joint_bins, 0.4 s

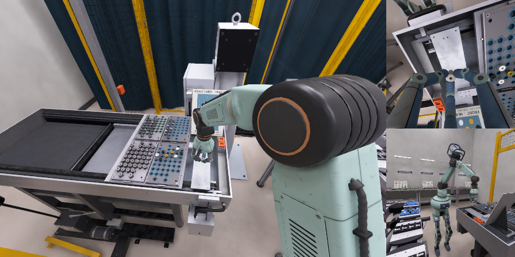R joints -20 25 100 -3 50 -18, 463 173 69, -1 -1 -100, 76 65 -1, 13, tips 0 -14 146, 13 7 146, -13 7 146. Torso joints 302. Base. Camera 54 212 626, 75 1 -66, 2 -100 0

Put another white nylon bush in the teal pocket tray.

100 160 79 126 146 137 0 128 128 128 128 128 128 128 128 128 128 128 128 128
